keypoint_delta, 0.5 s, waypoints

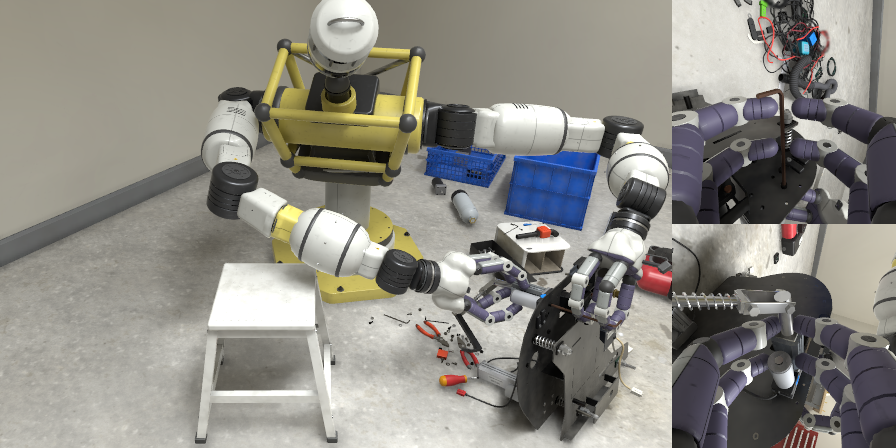R 474 875 1226, 93 30 20, 23 -93 30, 12, tips 29 -14 233, 29 23 235, -29 28 234, -29 -31 234. L 606 841 1050, -43 68 -59, -57 -72 -41, 15, tips 29 21 210, 29 -20 211, -29 -20 210, -29 21 210. Camera 1221, 1 49 87, 100 -2 0

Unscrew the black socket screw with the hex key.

R500498499501492504496514497t500524488i500459478m499464485r500538484 L530559516452353483428380453t500501500i500499500m500499500r500501500
